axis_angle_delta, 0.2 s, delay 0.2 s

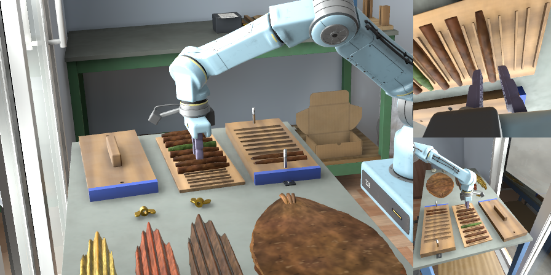R 628 10 58, 0 1 -100, -5 100 1, 23. Camera 813 1495 627, -13 -93 -34, -99 16 -5

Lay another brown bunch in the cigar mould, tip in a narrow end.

position: 0.0 0.2 -2.3; rotation: -0.97 -0.25 -0.02 0.7
